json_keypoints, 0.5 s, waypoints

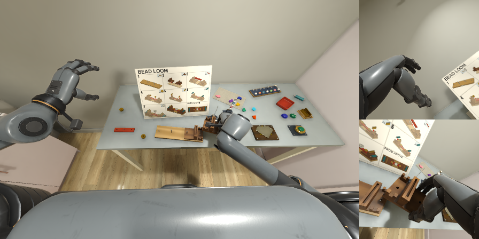R 419 -217 113, -1 -1 -100, 94 -34 0, 64, tips 17 8 124, 27 87 125, 6 88 124, -16 82 121. L 477 300 362, 75 -13 -64, -63 11 -77, 84, tips 17 4 123, 28 -96 125, 6 -98 125, -17 -97 121. Base. Camera 120 -2 650, 55 -1 -83, -2 -100 0
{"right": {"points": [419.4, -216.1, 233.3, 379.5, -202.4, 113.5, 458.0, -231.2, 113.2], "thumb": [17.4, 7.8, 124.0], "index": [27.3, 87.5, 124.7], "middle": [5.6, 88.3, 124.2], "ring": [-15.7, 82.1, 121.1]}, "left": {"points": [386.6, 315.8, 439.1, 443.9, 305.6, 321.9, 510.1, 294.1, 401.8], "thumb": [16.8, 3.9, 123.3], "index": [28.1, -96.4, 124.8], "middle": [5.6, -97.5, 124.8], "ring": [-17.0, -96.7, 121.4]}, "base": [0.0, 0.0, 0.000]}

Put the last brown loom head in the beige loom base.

{"right": {"points": [441.0, -16.7, 229.1, 406.3, -10.5, 109.3, 473.9, -24.0, 108.9], "thumb": [22.1, 47.0, 115.9], "index": [25.3, 61.5, 121.7], "middle": [5.6, 75.7, 122.4], "ring": [-15.9, 82.0, 121.1]}, "left": {"points": [386.9, 315.9, 438.9, 444.2, 305.7, 321.7, 510.4, 294.2, 401.6], "thumb": [16.5, 4.1, 123.1], "index": [28.5, -96.4, 124.7], "middle": [5.6, -97.4, 124.8], "ring": [-17.0, -96.9, 121.3]}}
